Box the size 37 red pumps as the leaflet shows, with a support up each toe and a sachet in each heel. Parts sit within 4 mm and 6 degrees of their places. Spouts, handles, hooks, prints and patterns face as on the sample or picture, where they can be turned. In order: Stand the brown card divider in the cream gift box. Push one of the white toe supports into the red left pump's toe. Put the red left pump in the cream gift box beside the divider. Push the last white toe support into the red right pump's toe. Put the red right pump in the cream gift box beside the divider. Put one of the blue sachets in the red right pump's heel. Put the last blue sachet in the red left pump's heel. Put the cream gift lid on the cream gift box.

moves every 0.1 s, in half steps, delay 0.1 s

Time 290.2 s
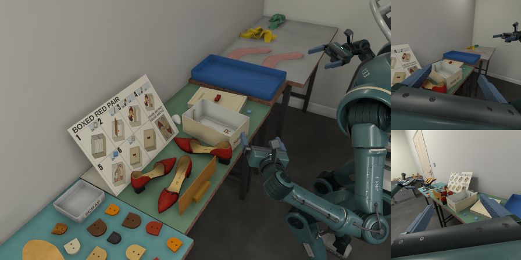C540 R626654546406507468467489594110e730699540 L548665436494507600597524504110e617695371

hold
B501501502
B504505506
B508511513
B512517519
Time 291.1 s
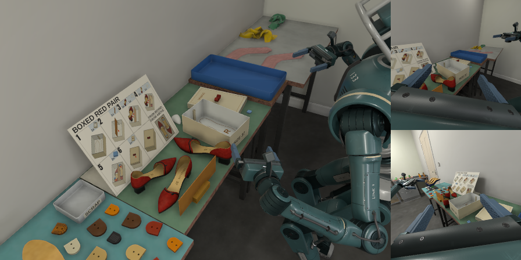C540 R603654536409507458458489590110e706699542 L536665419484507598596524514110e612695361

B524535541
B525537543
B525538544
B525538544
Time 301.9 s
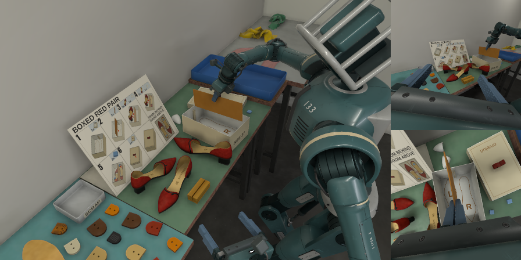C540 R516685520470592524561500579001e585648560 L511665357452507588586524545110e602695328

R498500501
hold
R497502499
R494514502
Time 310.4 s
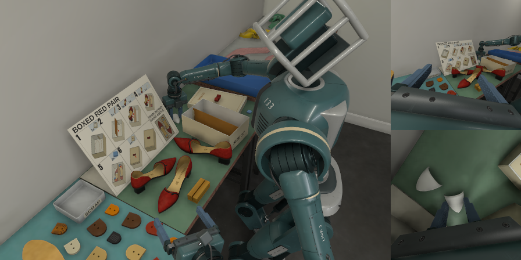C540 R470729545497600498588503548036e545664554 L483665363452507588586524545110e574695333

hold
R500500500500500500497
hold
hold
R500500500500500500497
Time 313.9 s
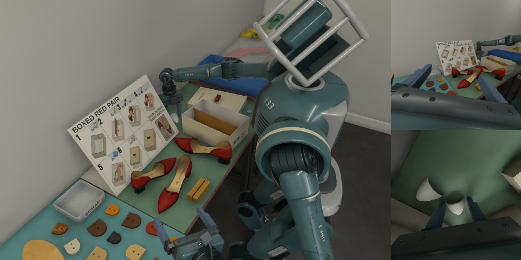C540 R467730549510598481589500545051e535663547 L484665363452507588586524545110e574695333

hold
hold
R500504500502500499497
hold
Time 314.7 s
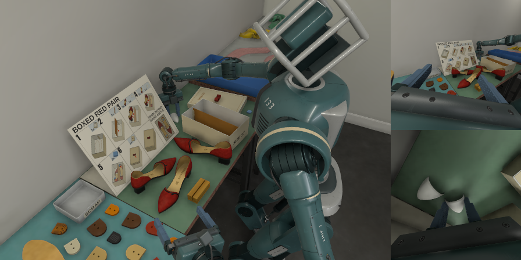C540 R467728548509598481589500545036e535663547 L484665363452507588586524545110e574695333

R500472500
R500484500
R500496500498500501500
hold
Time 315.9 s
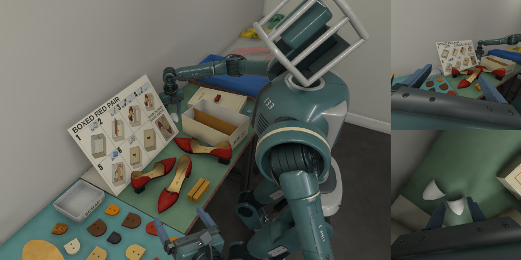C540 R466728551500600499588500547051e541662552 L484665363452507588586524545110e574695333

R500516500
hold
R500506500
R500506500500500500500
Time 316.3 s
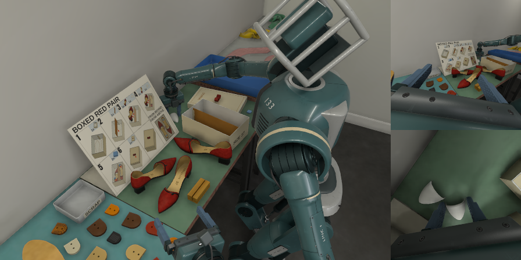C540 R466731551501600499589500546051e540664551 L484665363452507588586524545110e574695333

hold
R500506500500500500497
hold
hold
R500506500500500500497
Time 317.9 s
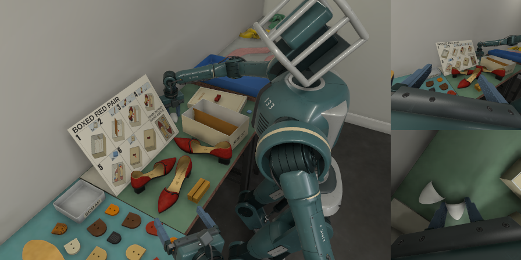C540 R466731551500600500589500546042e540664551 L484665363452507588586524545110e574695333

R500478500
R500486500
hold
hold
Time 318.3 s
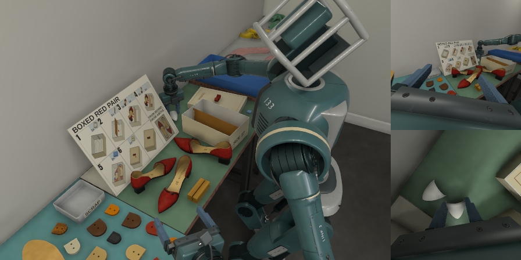C540 R466727551500600500589500546040e541662552 L484665363452507588586524545110e574695333

R500492500
R500486500
R500484500
R500486500
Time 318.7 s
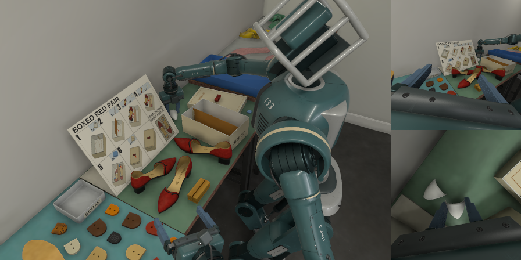C540 R466725551500600500589500546040e541661552 L484665363452507588586524545110e574695333

hold
hold
hold
R500468500
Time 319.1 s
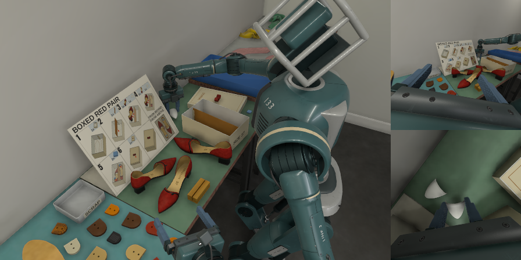C540 R466724551500600500589500546040e541661553 L484665363452507588586524545110e574695333

R501434497
R502408492500496500500
R504404483500490500500
R503408460501476502500
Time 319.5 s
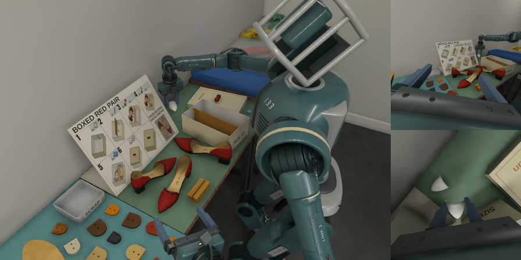C540 R467706549500600500587500549040e541654555 L484665363452507588586524545110e574695333

R507422436502462503500
R510448415502452503500
R512470403502444503500
R512488395503440505500
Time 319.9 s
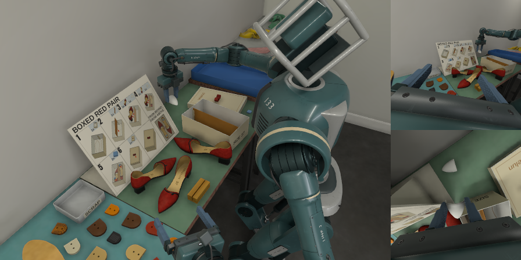C540 R468695535497600501570501572040e541651556 L484665363452507588586524545110e574695333

R509496395503438505500
R505500392502438503500
R500500391502438503500
R492500391502438506500
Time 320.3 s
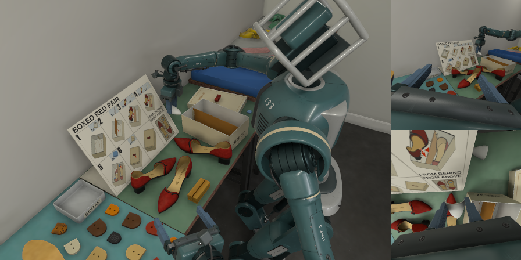C540 R469694512493600502530501595040e536652552 L484665363452507588586524545110e574695333

R486500393500436507500
R480500394499436506500
R474500396499438506500
R465500397499438506500
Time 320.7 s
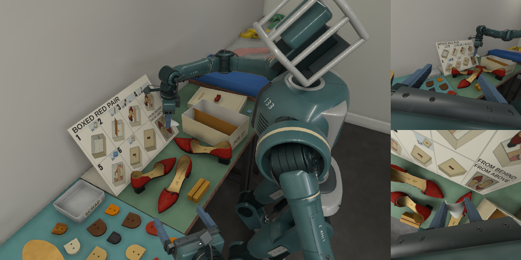C540 R466693489489599497483501599040e527652543 L484665363452507588586524545110e574695333

R461500397497438507500
R457502399497438507500
R457506402497440507500
R456518405497442507500
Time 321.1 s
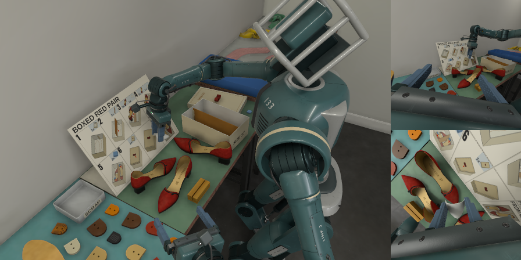C540 R457694467488599490441500581040e517651528 L484665363452507588586524545110e574695333

R459536413497446507500
R469562432499458506500
R480582458499472506500
R490578480499486503500
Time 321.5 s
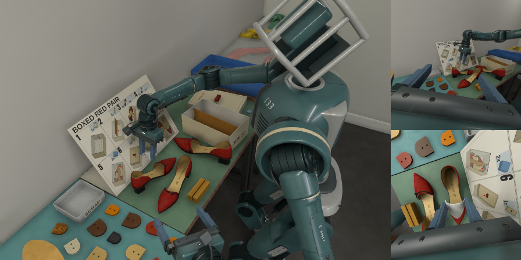C540 R449703451488598485417499555040e510653511 L484665363452507588586524545110e574695333

R497560495
R500534500
hold
hold
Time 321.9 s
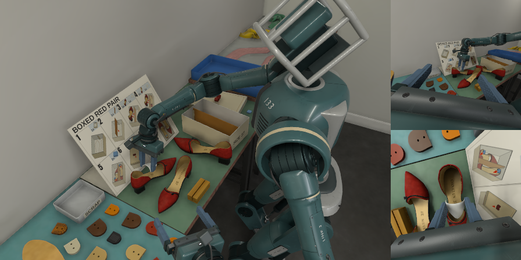C540 R448714449488598484415498552040e511659508 L484665363452507588586524545110e574695333

hold
R508520505
R515540509502502499500
R517544513
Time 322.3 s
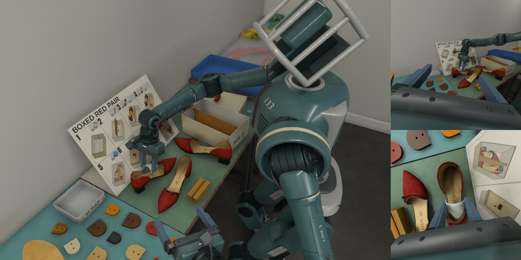C540 R450717450488598484415498552040e511659508 L484665363452507588586524545110e574695333

R517534515502500499500
R517528520
R516524518
R510516512
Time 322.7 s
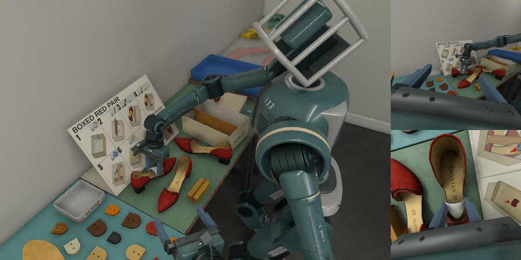C540 R454725454489598485415498552040e514664513 L484665363452507588586524545110e574695333

R503506505500500500508
R501502502
hold
hold
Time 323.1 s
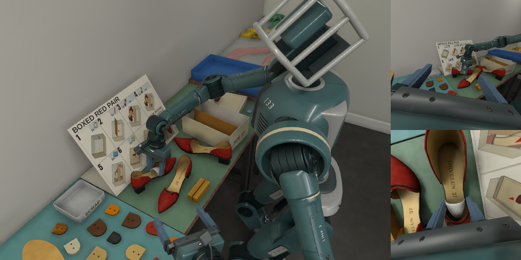C540 R454726454489598485415498552048e515665514 L484665363452507588586524545110e574695333

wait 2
R496496493507504496500
R490492488511508491500
R487488480513512487500
R485488481515514486500
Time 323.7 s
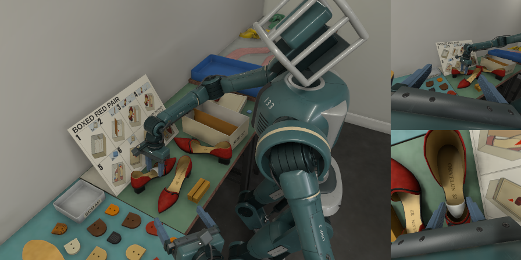C540 R453725453492599490416499555048e513663509 L484665363452507588586524545110e574695333

R488490484514512489500
R492492488511508491500
R496496493
hold
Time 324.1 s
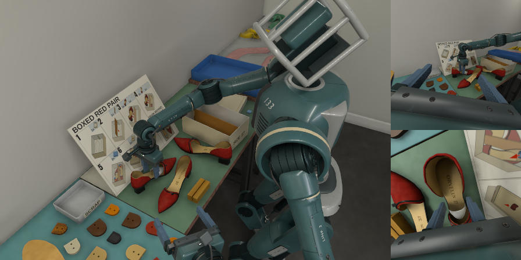C540 R451723450501600499421501562048e510659495 L484665363452507588586524545110e574695333

hold
R500500500500500500470
hold
hold
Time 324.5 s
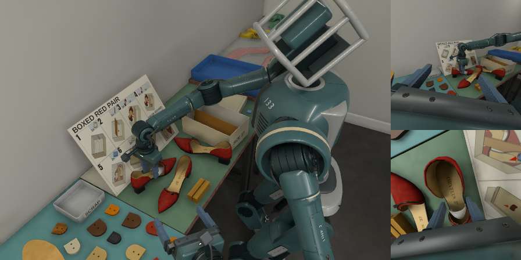C540 R450723450501600500422501562043e510659494 L484665363452507588586524545110e574695333

hold
hold
hold
R501500502
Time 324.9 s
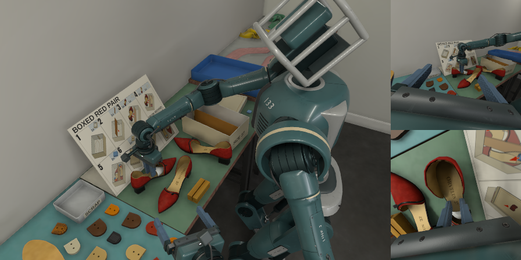C540 R450723450501600500422501562018e510659494 L484665363452507588586524545110e574695333

R507504507
R511508514
R515510519
R513510517
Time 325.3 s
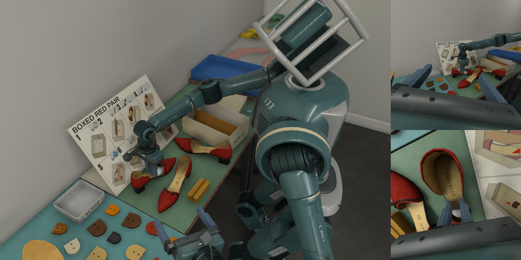C540 R452724452501600500421501562018e510660499 L484665363452507588586524545110e574695333

R513510517
R513510517500500500500
R515510519
R513510517
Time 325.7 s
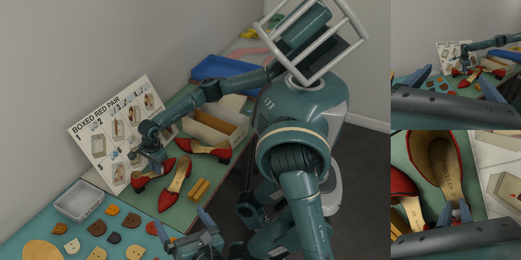C540 R455726455501600500421501562018e511661503 L484665363452507588586524545110e574695333

R508506509
R501500502
R491490489
R483480477
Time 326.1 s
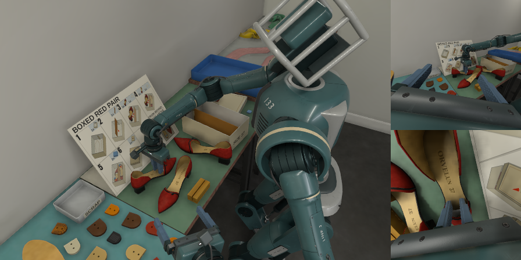C540 R456727457501600500422501562018e512662506 L484665363452507588586524545110e574695333

R479476471
R476476470500500500539
R476480470
R478482473
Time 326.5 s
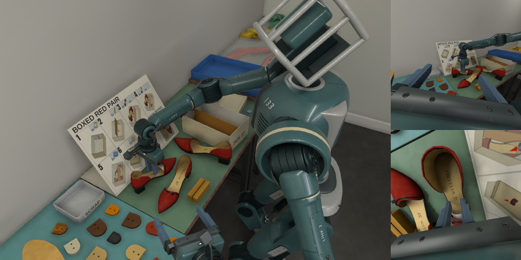C540 R452722451501600500421501562025e510659498 L484665363452507588586524545110e574695333

R487488483
hold
hold
hold
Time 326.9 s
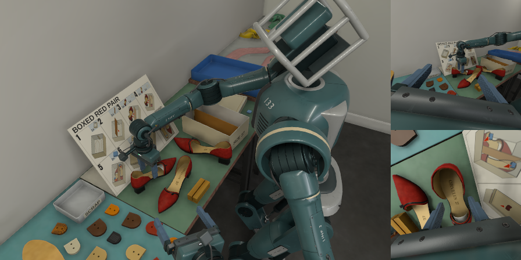C540 R449720448501600500421501562057e509657492 L484665363452507588586524545110e574695333

hold
hold
R500514500
R500524500
R500526500
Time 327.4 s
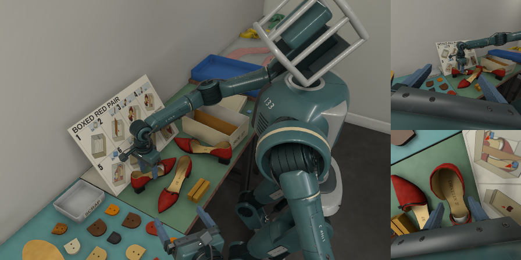C540 R449722448501600500422501562057e509658491 L484665363452507588586524545110e574695333

R500522500
R500516500
R500508500
hold
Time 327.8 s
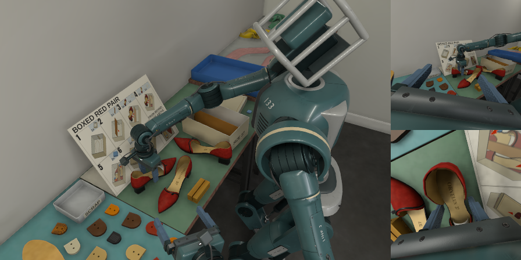C540 R449726448501600500422501562057e510659490 L484665363452507588586524545110e574695333

hold
R500500500500500500478
hold
hold
hold
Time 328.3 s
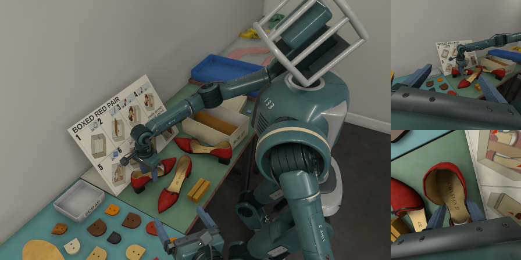C540 R449726448501600500421501562042e510659490 L484665363452507588586524545110e574695333

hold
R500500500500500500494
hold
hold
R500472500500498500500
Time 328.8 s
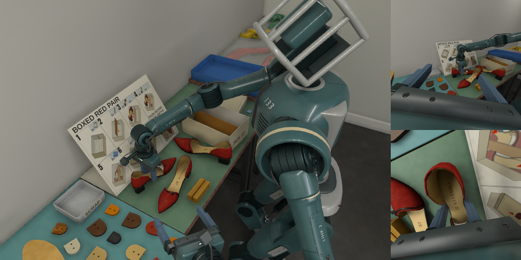C540 R449726448501600500422501562038e510659490 L484665363452507588586524545110e574695333

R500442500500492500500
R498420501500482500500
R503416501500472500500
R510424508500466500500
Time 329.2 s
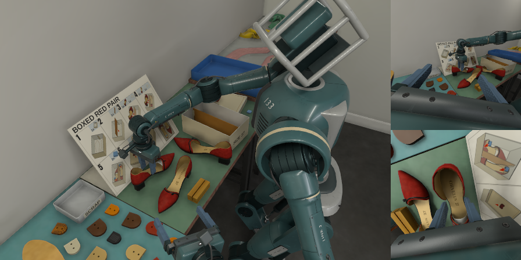C540 R449713448501600500416501554039e508655493 L484665363452507588586524545110e574695333

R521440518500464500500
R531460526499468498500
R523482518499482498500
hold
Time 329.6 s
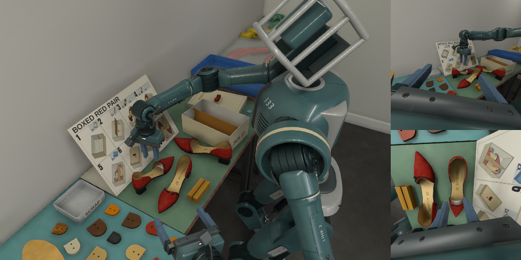C540 R454702452501600500406501533033e508649502 L484665363452507588586524545110e574695333

hold
R494522494500508500525
R486546490500518500500
R483566485500526500500
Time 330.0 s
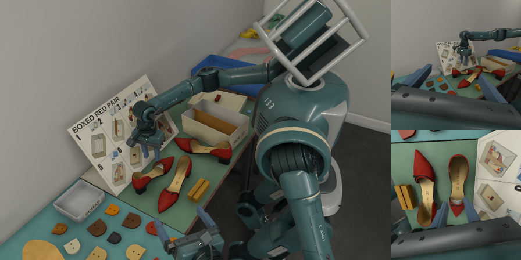C540 R454705451501600500407501536040e508650503 L484665363452507588586524545110e574695333

R482572483502528499500
R484562486502522499500
R488544489501516502500
R492522495499510503500
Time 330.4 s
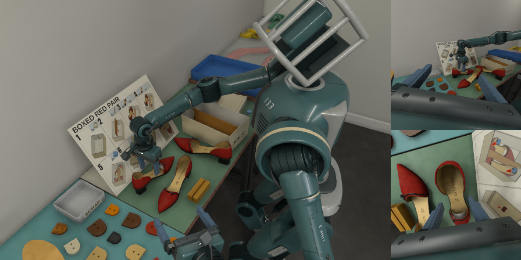C540 R450719448501600500415501553058e509656492 L484665363452507588586524545110e574695333

hold
R498500501500500500500
R500500500
hold
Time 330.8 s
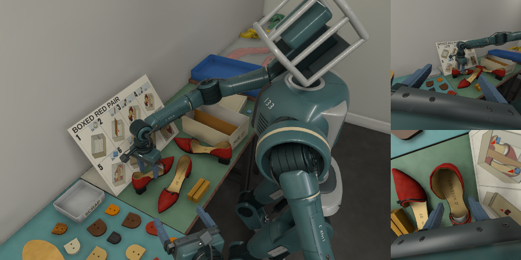C540 R449720448501600500416501554058e509656492 L484665363452507588586524545110e574695333

R500500500
R500512500
R502524499
R502528499
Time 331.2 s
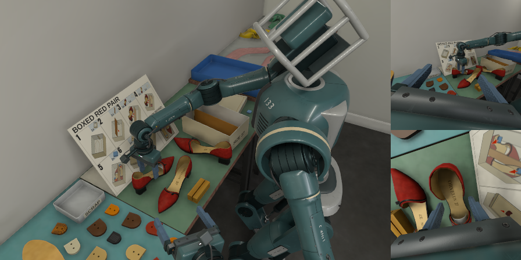C540 R449722448501600500416501554058e509657492 L484665363452507588586524545110e574695333

R501524497
R501516497
R500508500
hold
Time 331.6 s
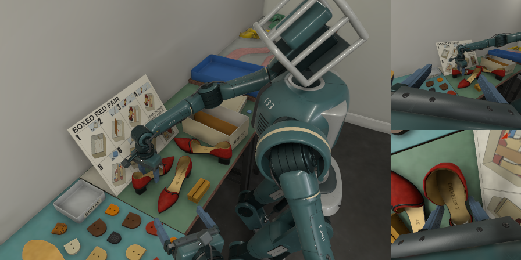C540 R450726447501600500416501554058e510659490 L484665363452507588586524545110e574695333

hold
R500500500500500500495
hold
hold
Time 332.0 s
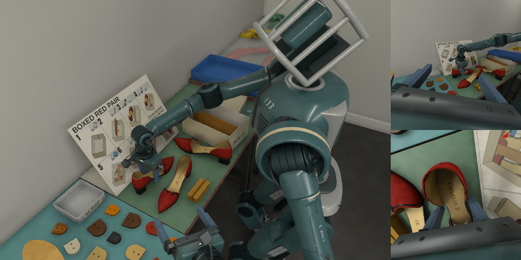C540 R449726448501600500416501554053e510659490 L484665363452507588586524545110e574695333

R500500500500500500495
hold
R500500500500500500495
hold
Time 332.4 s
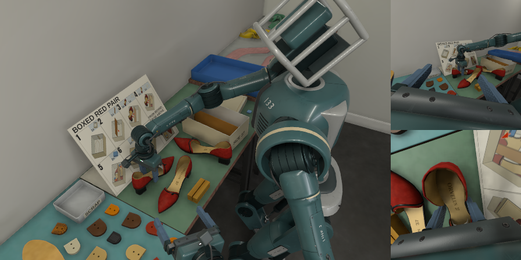C540 R449726448501600500416501554044e510659490 L484665363452507588586524545110e574695333

R500500500500500500495
hold
R500500500500500500495
hold
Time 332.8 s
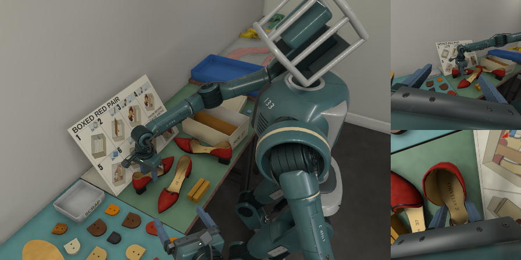C540 R449726448501600500416501554040e510659490 L484665363452507588586524545110e574695333

R500500500500500500495
hold
R500500500500500500505
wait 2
R500484500500500500505
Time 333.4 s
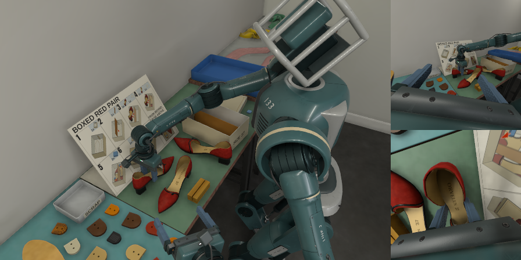C540 R449727448501600500416501554038e510659490 L484665363452507588586524545110e574695333

R500472500
R500476500
R500488500
hold
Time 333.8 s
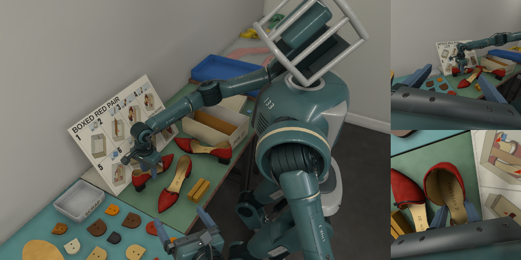C540 R450723448501600500416501554038e509657491 L484665363452507588586524545110e574695333

hold
R500470500500490500500
R502440499500478500500
R505422504500470500500
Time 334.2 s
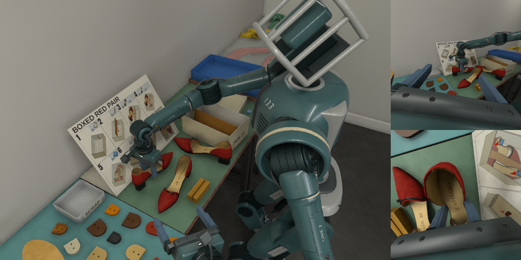C540 R449718448501600500413501550038e509656492 L483665363452507588586524545110e574695333

R512424511500466500500
R522432519500466500500
R531444526500466500500
R541460535499464498500
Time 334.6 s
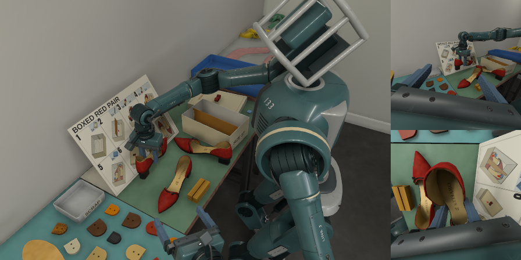C540 R454702451500600500403500524038e508648503 L484665363452507588586524545110e574695333

R550472542501464497500
R557482549502466499500
R563488555500466500500
R569496560499466498500
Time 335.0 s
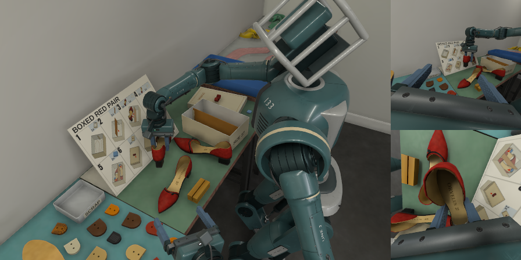C540 R464698460500600501400500501038e511647515 L484665363452507588586524545110e574695333

R572500561499464498500e538512582
R572502561502464499500e542510578
R572502561502466499500e547508574
R573502563501466497500
